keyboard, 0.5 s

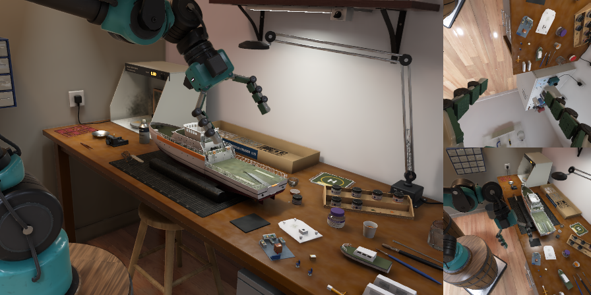R 56 220 777, 56 80 -21, 77 -40 51, 116. Camera 1280, 2 32 95, 100 -5 0

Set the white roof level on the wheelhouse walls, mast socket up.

> d45 f59 w49 i13 e15 j1 x40
